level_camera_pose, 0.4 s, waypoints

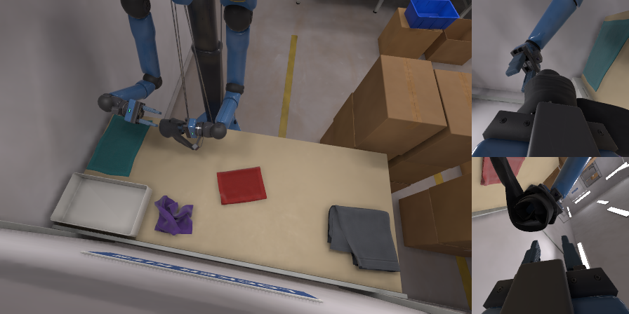R -339 807 549, 95 10 -30, 31 -48 82, 45. L -296 874 553, -99 0 11, -1 100 -4, 9. Base. Camera 1186, 0 91 42, 100 0 0
R415702387595510470531452582045 L426719388401500511499600496009 B500500500

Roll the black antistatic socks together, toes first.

R411701389595510471531452582045 L426719388401500511499600496006
